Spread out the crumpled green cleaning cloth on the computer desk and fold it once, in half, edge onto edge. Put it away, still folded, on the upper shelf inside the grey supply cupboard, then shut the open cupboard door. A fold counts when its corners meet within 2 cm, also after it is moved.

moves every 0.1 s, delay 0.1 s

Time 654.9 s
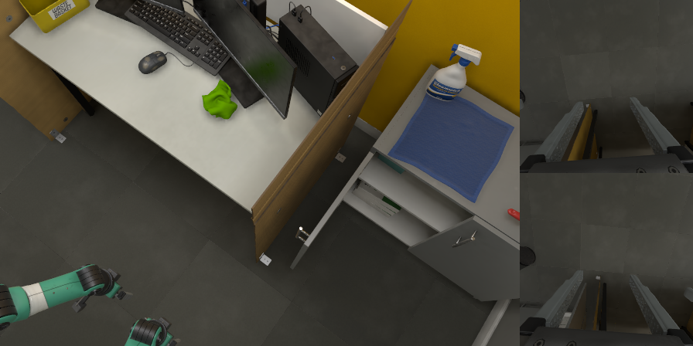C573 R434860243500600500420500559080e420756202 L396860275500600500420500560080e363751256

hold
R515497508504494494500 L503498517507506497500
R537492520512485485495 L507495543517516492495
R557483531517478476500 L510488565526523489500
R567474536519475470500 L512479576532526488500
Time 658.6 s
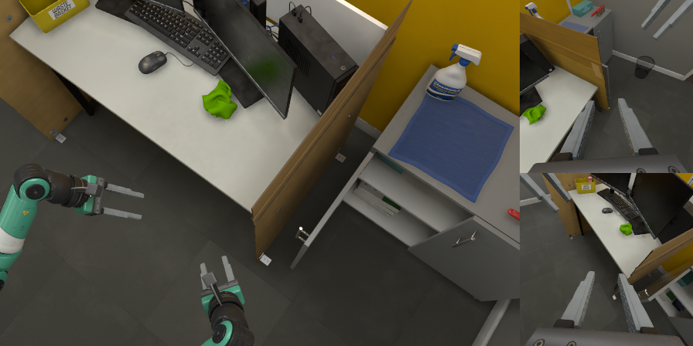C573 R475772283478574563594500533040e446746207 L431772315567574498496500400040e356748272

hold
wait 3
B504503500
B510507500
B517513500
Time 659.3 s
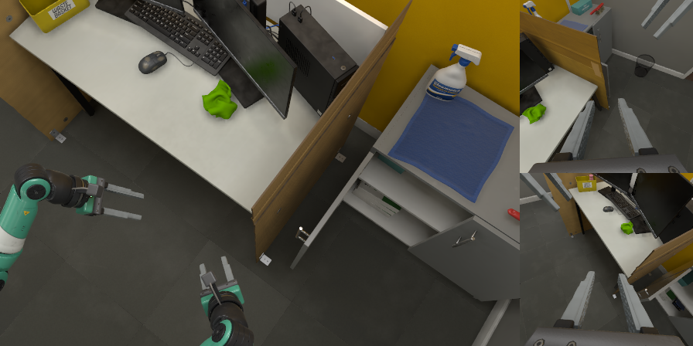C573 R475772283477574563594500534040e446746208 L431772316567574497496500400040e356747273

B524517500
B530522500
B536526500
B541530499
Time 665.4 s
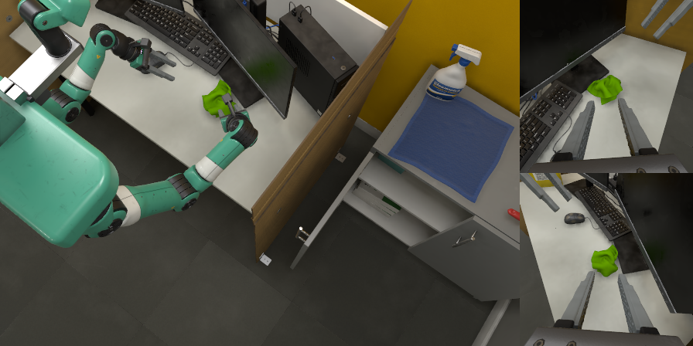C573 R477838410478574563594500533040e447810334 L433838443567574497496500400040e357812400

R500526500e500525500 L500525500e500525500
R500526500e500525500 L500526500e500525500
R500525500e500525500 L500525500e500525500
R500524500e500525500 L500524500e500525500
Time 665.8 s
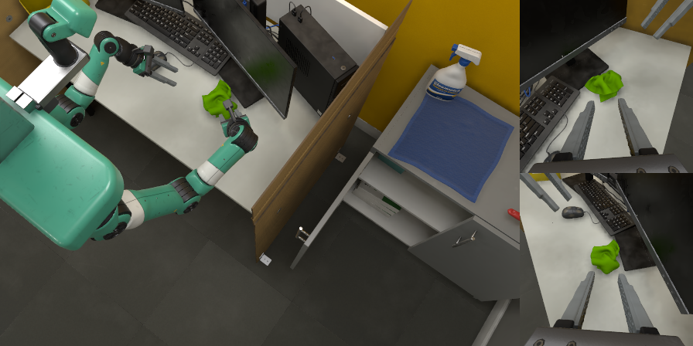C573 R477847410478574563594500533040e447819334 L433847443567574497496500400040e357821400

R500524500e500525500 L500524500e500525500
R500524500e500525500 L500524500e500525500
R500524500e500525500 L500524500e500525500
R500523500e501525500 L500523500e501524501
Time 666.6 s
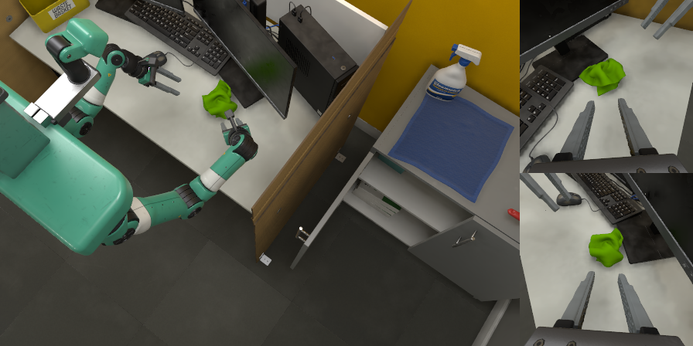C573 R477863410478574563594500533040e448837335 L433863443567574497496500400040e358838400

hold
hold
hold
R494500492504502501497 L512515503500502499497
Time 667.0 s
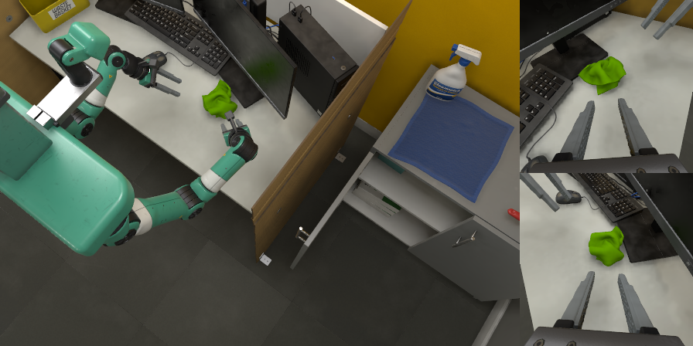C573 R477865410478574563594500533040e448838335 L433865443567574497496500400040e358840400

R488499484508504502494 L524530506500505498494
R484499478510505503500 L532539508499507497500
R483498477510505504500 L533540508500506497500
R483497480510505504500 L529536508500505497500
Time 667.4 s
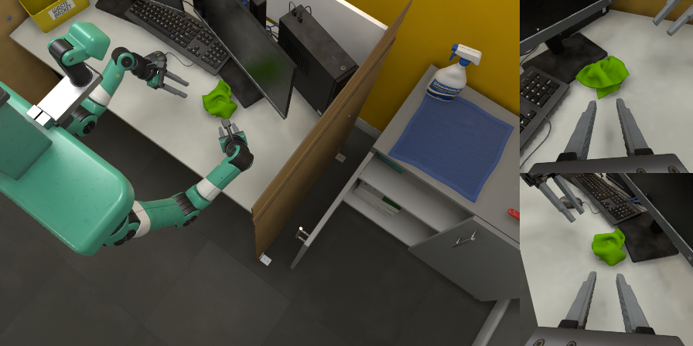C573 R474865405479569569596499529034e443843329 L439873444568573493490499400034e361838402

R483497481510505503500 L524532505
R482498482510505503500 L519527502501502498500
R482498484509504502500 L516524501
R482498485509504502500 L513522500
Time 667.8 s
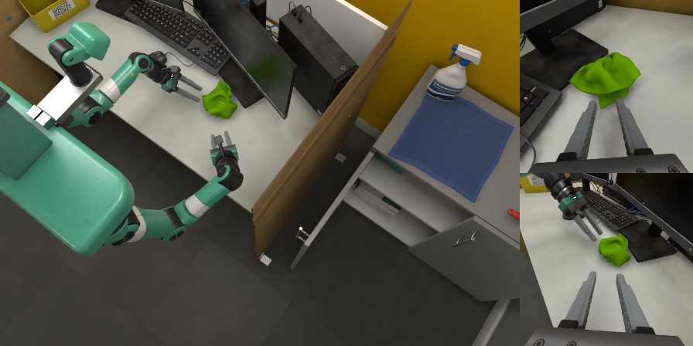C573 R467863398482559579597500523034e433848319 L449885446570571489485499401034e367832407

R484498487508504502500 L512519500500500500500
R489498491506503502500 L507513500
R495499496503501501500 L503506500500500501497
hold
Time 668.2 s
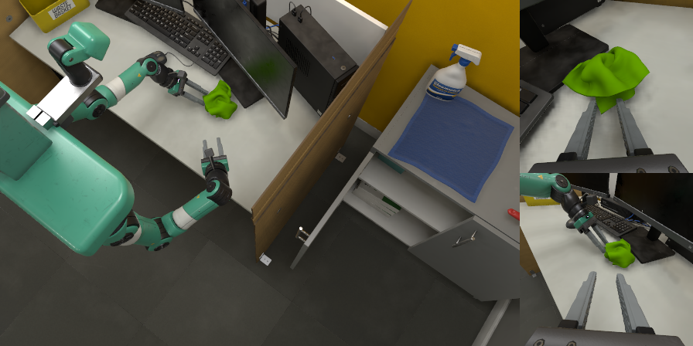C573 R461863393484551585598500518034e423851313 L453891446570570489485500401033e372826411

L502505500500499501490
L502504499500499500490
L501504497500500500490
L501504497500500500490
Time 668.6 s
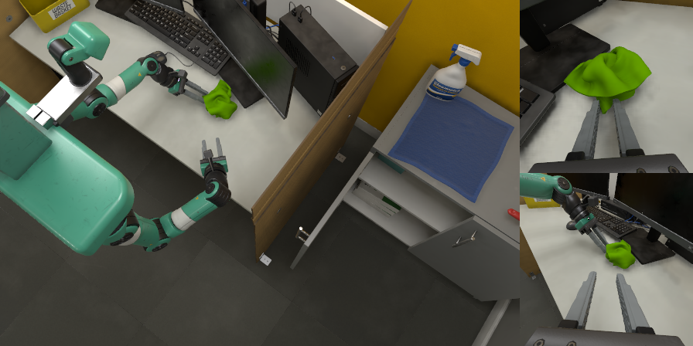C573 R461863393484550585598500518034e422851312 L453891447570571490485500401022e372826411

L502504498500500501493
L502504498500500501493
hold
hold
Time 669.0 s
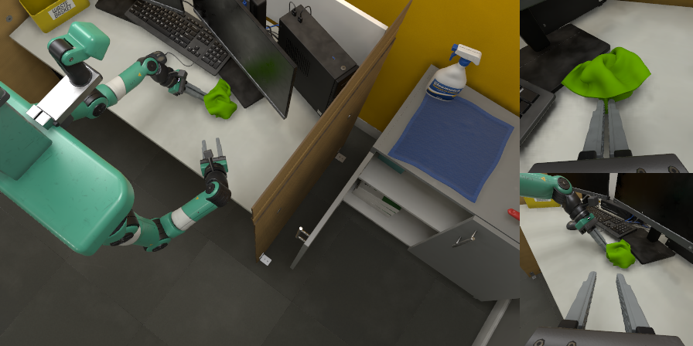C573 R461863393484550585598500518034e422851313 L453891447570571489485500401005e372825411

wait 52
R502500499
R502500498
hold
hold
hold
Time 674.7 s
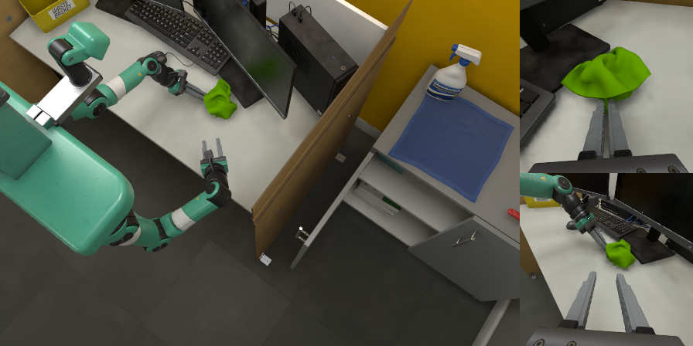C573 R461863393484550585598500518034e422851312 L453891447570571489485500401005e372825411

L500488495500500500500
L499473492
L501460491502501497500
R498501500 L504460490504502494500
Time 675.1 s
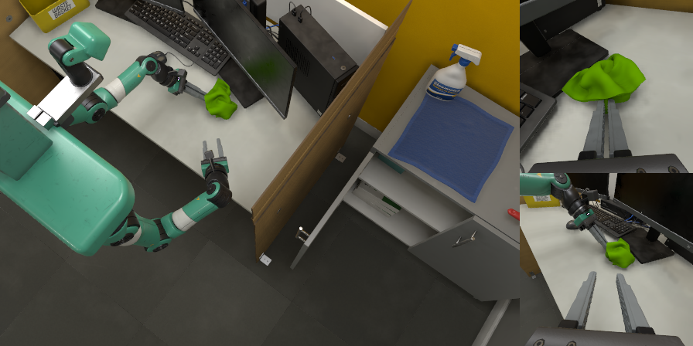C573 R462863393484550585598500518034e422851312 L453885445570571489485500401005e370829409

R498501500501500500500 L512465489506503490500
R498501499501501500500 L519469487507504487500
R498502498502501500500 L523473486509505484500
R498502498 L525473486510505482500
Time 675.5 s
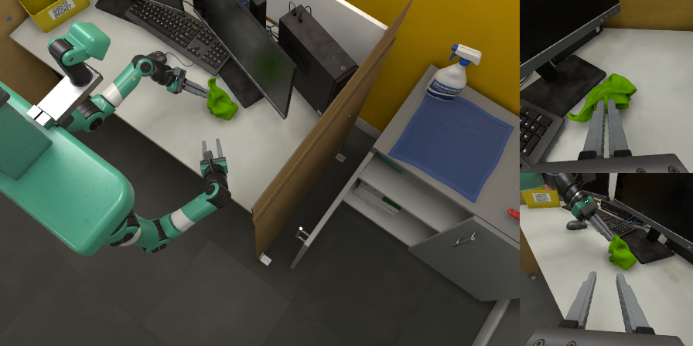C573 R461863393485549586598500518034e422851312 L457873441578562492482510402005e367834403

R498502499502501501500 L524473484511504481500
R498501499502501501500 L523471484512503480500
R497501498502501500500 L520470484512502480500
R497501498502501500500 L517468484512501480500
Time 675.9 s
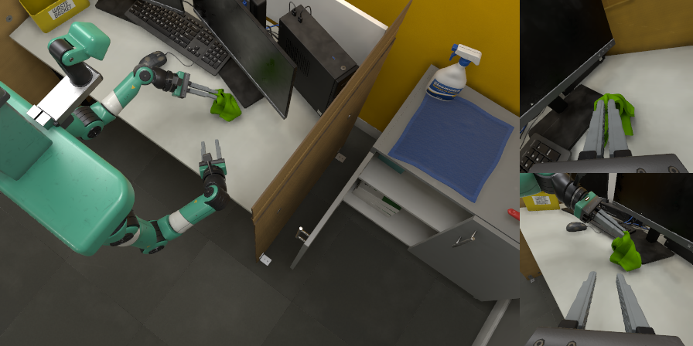C573 R460863392485547587599500517034e420851311 L466863435590544495481528406005e366837398

R497501498502501500500 L514466485511500481500
R497501498502501500500 L511465485511499481500
R497502498502501500500 L508464485511498480500
R497502498502502501500 L504463486511496480500
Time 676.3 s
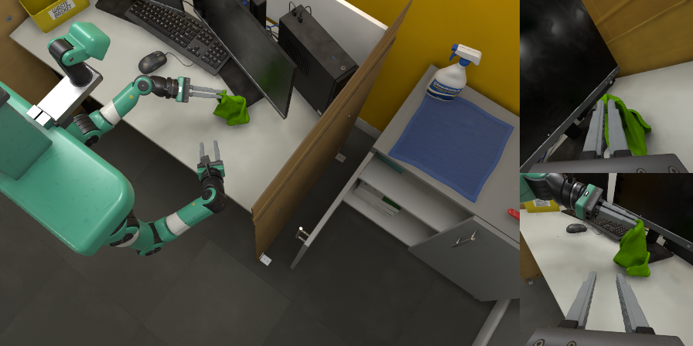C573 R459864391486545588599500515034e417851310 L471851430598522500490544411005e364841393

R497502498503502501500 L499463487511494481500
R497501498 L495463488510492481500
R496502497503502500500 L491463490509491481500
R497501497503502500500 L487464491508489482500
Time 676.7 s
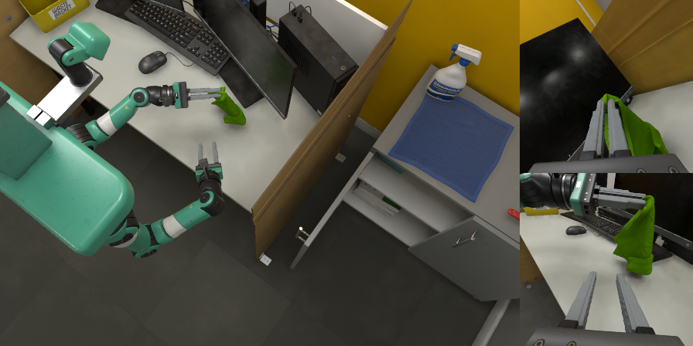C573 R458864391488542590599500513034e414852308 L471838425600498509509556417005e360845386

R497501497503502500500 L481466494507487483500
R496501497503502501500 L476469496506485485500
R496501496503503500500 L470475499504482488500
R496502496503503500500 L465479501502480490500
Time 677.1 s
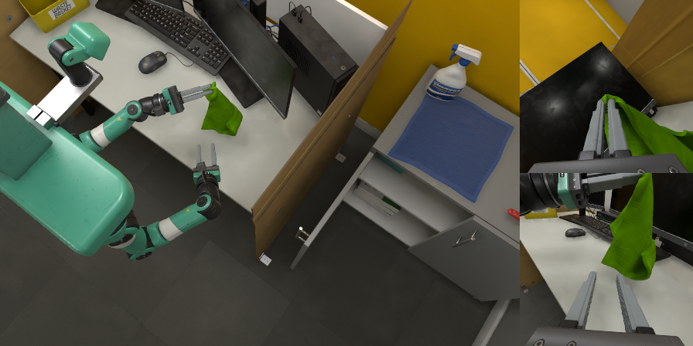C573 R457865390490538592599500511034e411851307 L464826423594477524533558426005e354848379

R496502496503503500500 L463488502500480494500
R497501496503503501500 L464496503498482498500
R497500497e490499496 L470500503497485500500e479503487
R498500498501502500500 L481499502
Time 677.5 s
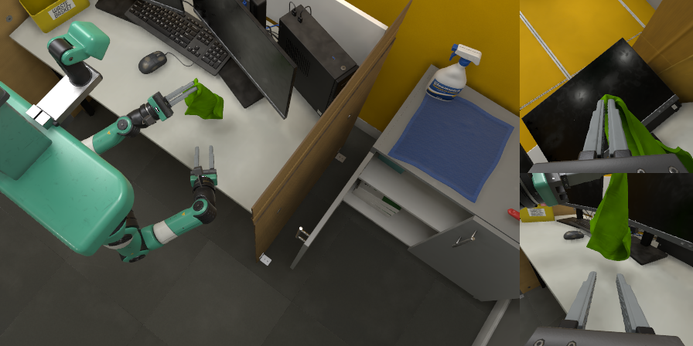C573 R456865388493535593600500507034e407850305 L451823424585472545553556436005e345850372

hold
hold
L500498501501499500500
R500501500
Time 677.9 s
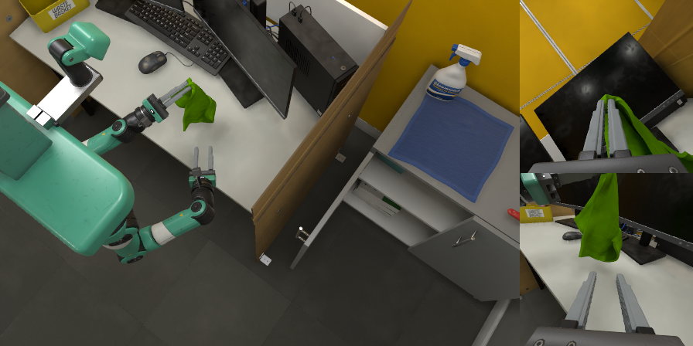C573 R455865388495535594600500506034e405851304 L448823425582473550556555438005e341851371

hold
hold
hold
hold
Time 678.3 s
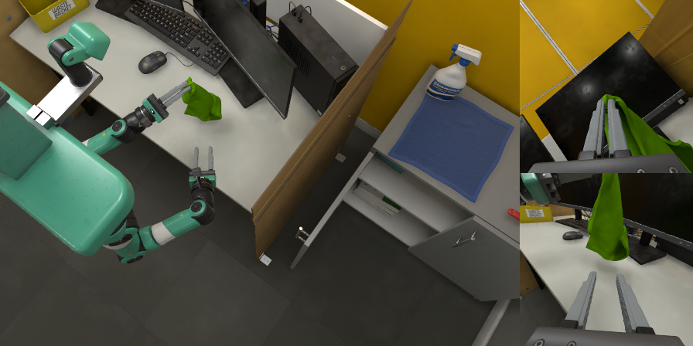C573 R455865388495535594600500506034e405851304 L448823425582473550556555439005e341851371

R499500501
hold
hold
hold
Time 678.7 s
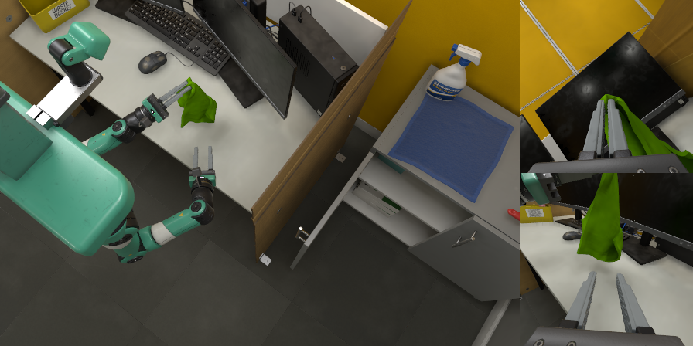C573 R455865388495535594600500506034e405851304 L448823425582473550556555439005e341851371

hold
hold
hold
hold
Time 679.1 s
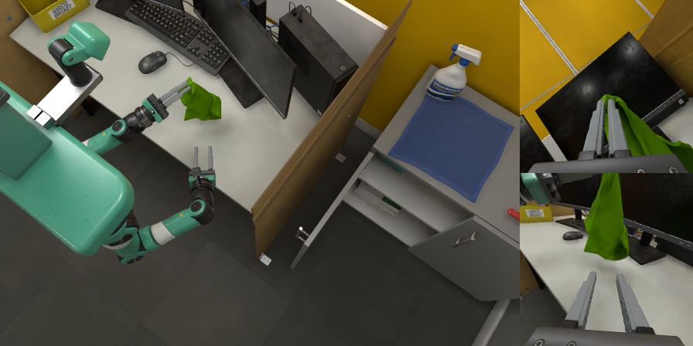C573 R455865388495535594600500506034e405851304 L448823425582473550556555439005e341851371

hold
hold
hold
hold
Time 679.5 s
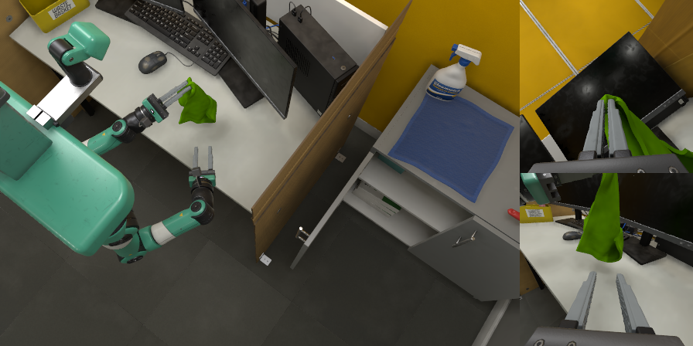C573 R455865388495535594600500506034e405851304 L448823425582473550556555439005e341851371

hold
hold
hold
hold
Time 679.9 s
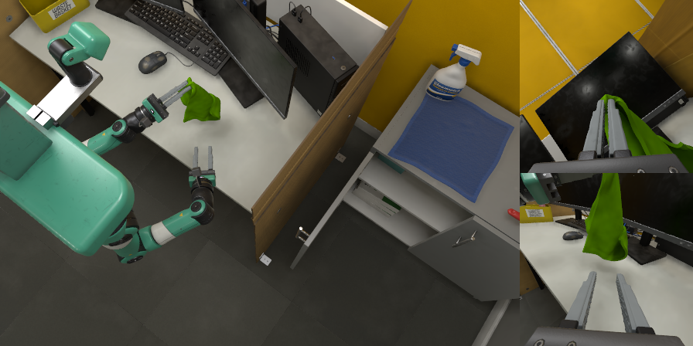C573 R455865388495535594600500506034e405851304 L448823425582473550556555439005e341851371

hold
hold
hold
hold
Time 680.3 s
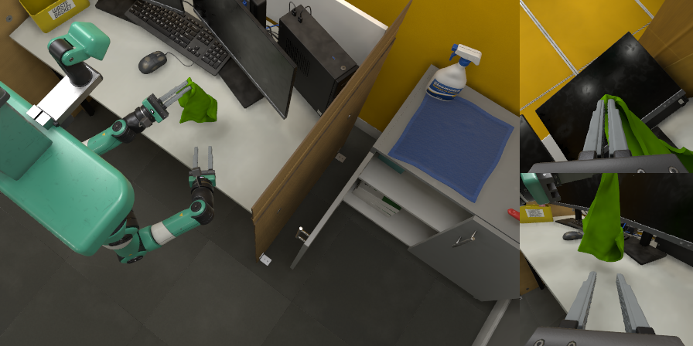C573 R455865388495535594600500506034e405851304 L448823425582473550556555439005e341851371

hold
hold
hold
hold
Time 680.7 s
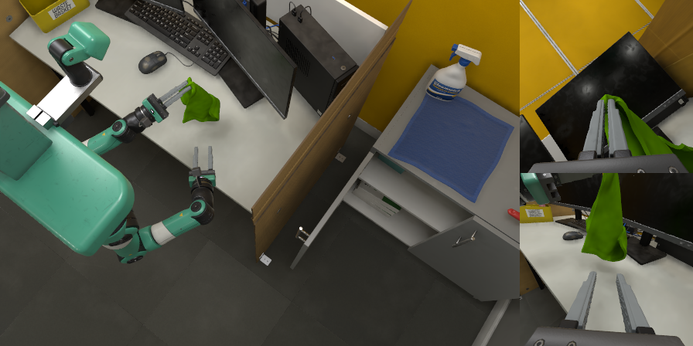C573 R455865388495535594600500506034e405851304 L448823425582473550556555439005e341851371

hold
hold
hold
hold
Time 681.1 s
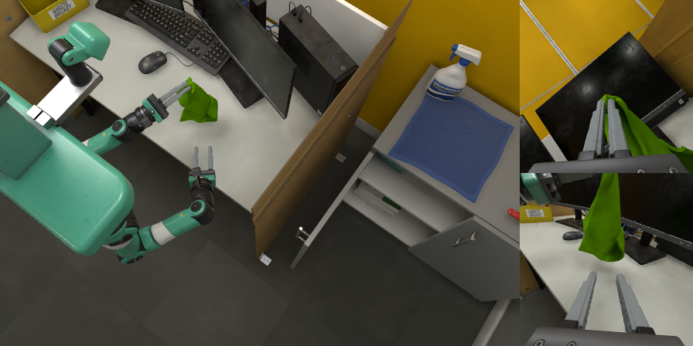C573 R455865388495535594600500506034e405851304 L448823425582473550556555439005e341851371

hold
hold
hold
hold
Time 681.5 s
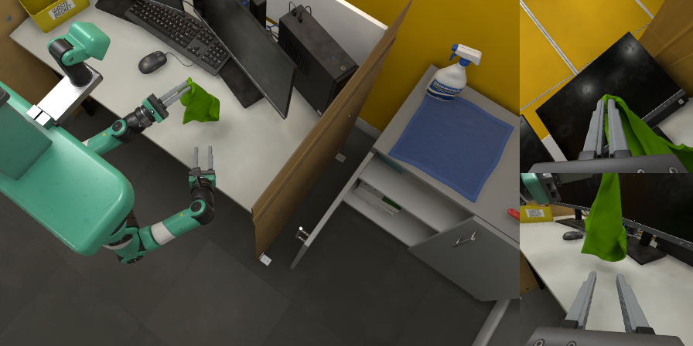C573 R455865388495535594600500506034e405851304 L448823425582473550556555439005e341851371

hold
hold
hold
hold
